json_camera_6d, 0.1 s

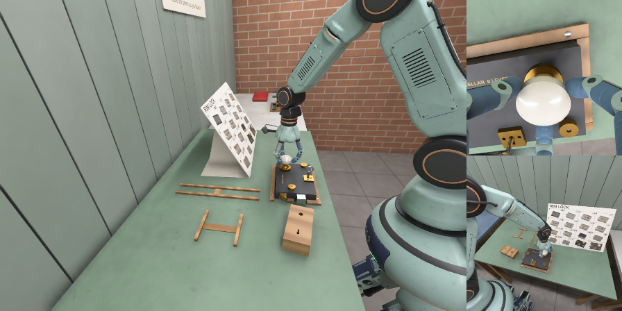R 213 12 850, 5 87 48, 78 -33 53, 45, tips 0 -31 146, 26 16 146, -27 15 146. Base. Camera 524, -6 -87 -49
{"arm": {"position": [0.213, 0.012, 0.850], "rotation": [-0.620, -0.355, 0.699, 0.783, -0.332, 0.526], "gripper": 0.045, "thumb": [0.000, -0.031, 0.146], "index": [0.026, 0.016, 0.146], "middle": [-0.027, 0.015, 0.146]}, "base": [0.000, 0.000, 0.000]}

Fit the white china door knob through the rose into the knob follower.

{"arm": {"position": [0.213, 0.013, 0.850], "rotation": [-0.620, -0.355, 0.699, 0.783, -0.332, 0.526], "gripper": 0.051, "thumb": [0.000, -0.035, 0.146], "index": [0.029, 0.018, 0.146], "middle": [-0.030, 0.018, 0.146]}, "base": [0.000, 0.000, 0.000]}
